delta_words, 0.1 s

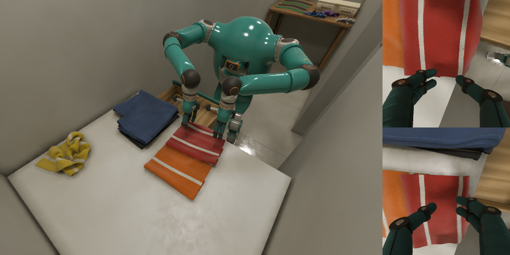R 0 612 554, -3 100 -5, 39 6 92, 36, tips 0 -27 145, 12 26 146, -12 26 146. L 142 607 494, -4 99 -9, 40 10 91, 36, tips 0 27 146, 12 -26 147, -12 -26 147. Base. Camera 1490, 2 76 65, 100 -2 0

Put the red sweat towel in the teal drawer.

R left 1 down 3 near 1 open 1t500500500i500500500m500500500 L left 2 down 3 near 2 open 1t500500500i500500500m500500500 B500500500
